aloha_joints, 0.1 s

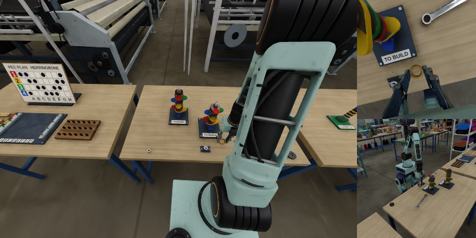R joints 1 25 -18 134 20 24 -37, 354 -104 912, 0 1 -100, 0 -100 -1, 41. Torso joints 412. Base. Camera -4 139 1542, 62 3 -78, 5 -100 0
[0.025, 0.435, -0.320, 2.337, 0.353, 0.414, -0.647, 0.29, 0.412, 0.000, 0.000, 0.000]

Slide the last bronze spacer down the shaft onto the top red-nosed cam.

[-0.067, 0.327, -0.416, 2.255, 0.239, 0.604, -0.532, 0.27, 0.412, 0.000, 0.000, 0.000]
